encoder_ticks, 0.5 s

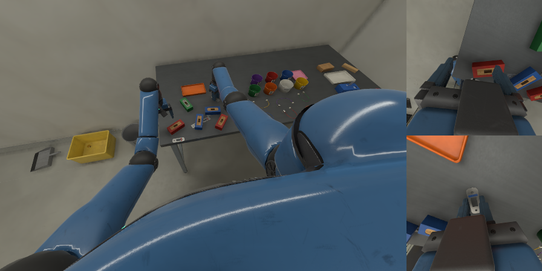R joints 15 56 31 0 -87 -39, 693 -382 12, 0 0 -100, 40 -92 0, 25. L joints -22 40 74 0 -114 22, 604 0 83, 0 0 -100, 0 -100 0, 94. Torso joints 651. Camera 90 -26 709, 45 -19 -87, -40 -92 0
2221,2681,2401,2048,1062,1609,25,1793,2505,2888,2048,751,2303,94,651

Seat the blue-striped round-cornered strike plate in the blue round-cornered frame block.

2233,2614,2528,2082,1046,1597,23,1794,2506,2884,2048,753,2302,94,651
